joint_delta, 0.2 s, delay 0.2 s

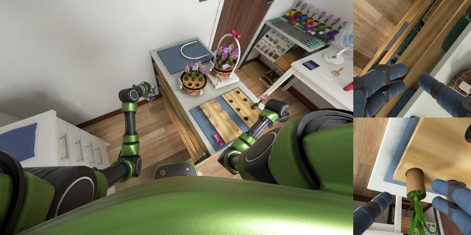R joints 51 7 108 -34 -81 -96, 375 -661 105, 36 -30 -88, 64 77 0, 46, tips 0 -32 145, 12 31 147, -12 31 146. L joints -6 8 112 31 -62 151, 612 90 152, 33 -24 -91, 74 -53 41, 13, tips 0 16 145, 12 -14 146, -12 -15 146. Torso joints 658. Base. Camera 95 -9 804, 45 -6 -89, -13 -99 0

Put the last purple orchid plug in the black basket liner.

R495511473496511513501t500500500i500500500m500500500 L500500500500500500501t500501500i500500500m500500500 B500500500
